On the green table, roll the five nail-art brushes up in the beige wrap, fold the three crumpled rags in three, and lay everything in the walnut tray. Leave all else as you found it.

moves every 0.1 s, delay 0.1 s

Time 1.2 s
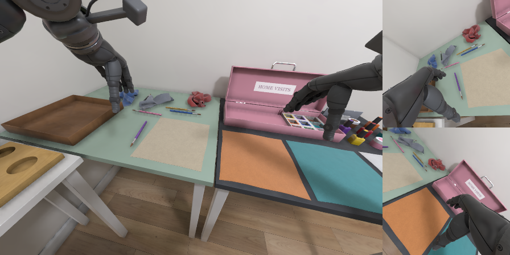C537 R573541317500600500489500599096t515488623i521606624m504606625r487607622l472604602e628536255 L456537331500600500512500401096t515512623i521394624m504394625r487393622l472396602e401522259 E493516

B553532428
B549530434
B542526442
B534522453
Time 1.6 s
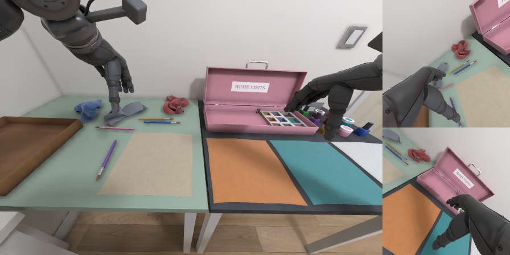C537 R573540317500600500489500599096t515488623i521606624m504606625r487607622l472604602e628536253 L456537331500600500511500401096t515512623i521394624m504394625r487393622l472396602e401522264 E493516

B525517465
B516511478
B507504491
hold
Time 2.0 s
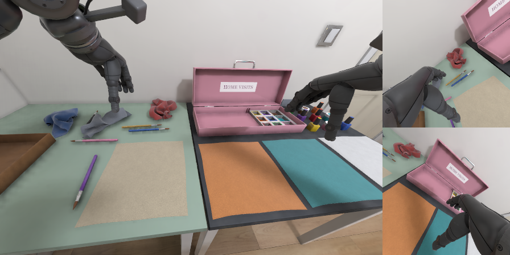C537 R573540316500600500489500599096t515488623i521606624m504606625r487607622l472604602e629536253 L456537330500600500511500401096t515512623i521394624m504394625r487393622l472396602e401522264 E493516

hold
hold
hold
hold
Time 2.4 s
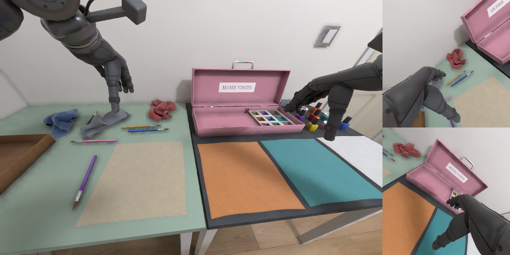C537 R573541317500600500489500599096t515488623i521606624m504606625r487607622l472604602e628536254 L456537331500600500511500401096t515512623i521394624m504394625r487393622l472396602e400522265 E493516

hold
hold
hold
L499499499 B507506500
R499499499 B518517499
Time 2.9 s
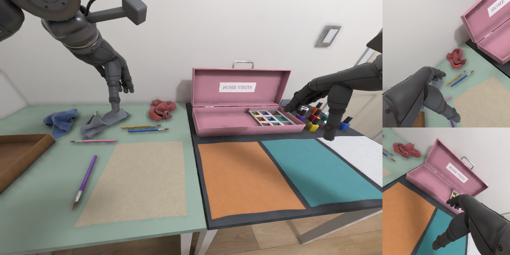C537 R573541317500600500489500599096t515488623i521606624m504606625r487607622l472604602e627536254 L456537331500600500511500401096t515512623i521394624m504394625r487393622l472396602e400522265 E493516

B530528499
B537533499
B537533499
B530527499
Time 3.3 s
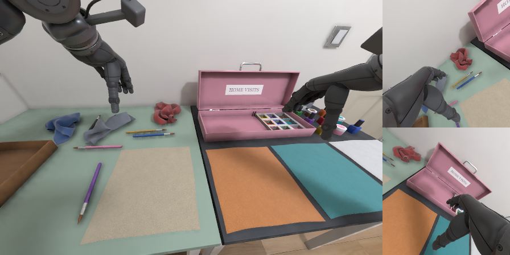C537 R572541317500600500488500599096t515488623i521606624m504606625r487607622l472604602e626536256 L455538332500600499512499401096t515512623i521394624m504394625r487393622l472396602e398523266 E493516

B517516499
hold
hold
hold
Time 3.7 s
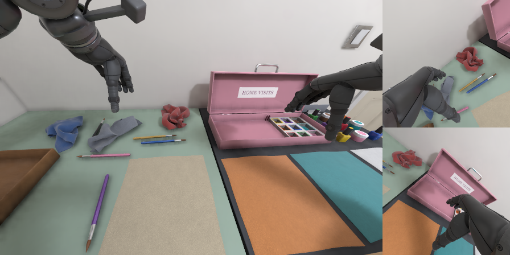C537 R573540316500600500489500599096t515488623i521606624m504606625r487607622l472604602e629536252 L456536330500600500511500401096t515512623i521394624m504394625r487393622l472396602e401522263 E493516

hold
hold
hold
hold
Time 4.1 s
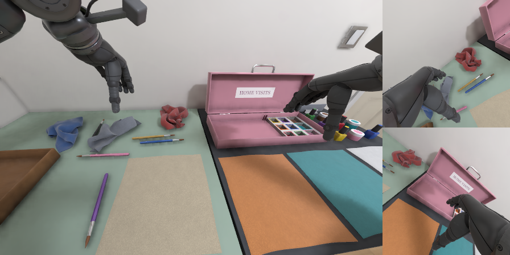C537 R572541317500600500488500599096t515488623i521606624m504606625r487607622l472604602e628536254 L456537331500600500512500401096t515512623i521394624m504394625r487393622l472396602e400522264 E493516

hold
hold
hold
hold
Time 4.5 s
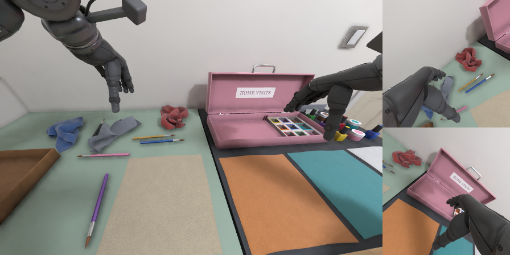C537 R573541317500600500489500599096t515488623i521606624m504606625r487607622l472604602e628536254 L456537331500600500511500401096t515512623i521394624m504394625r487393622l472396602e400522265 E493516

E508507
E531525
E557547
E572560
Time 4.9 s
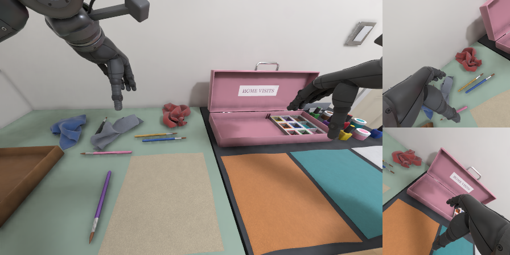C540 R578540313500600500494500600096t515488623i521606624m504606625r487607622l472604602e629535247 L462536334500600500506500400096t515512623i521394624m504394625r487393622l472396602e403521270 E497519

E565554
hold
hold
hold
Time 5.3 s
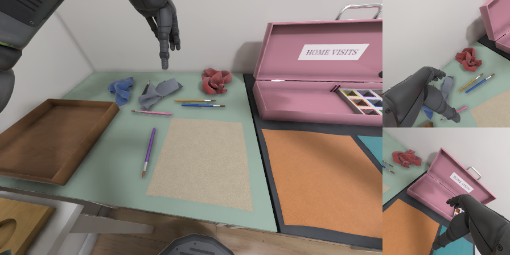C551 R595536296500600500516500599096t515488623i521606624m504606625r487607622l472604602e631531220 L486532342500600500484500401096t515512623i521394624m504394625r487393622l472396602e415518293 E510530

hold
hold
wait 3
Li498500500m500512501r500507501l500501501
Li496500500m500543488r500533498l502518507
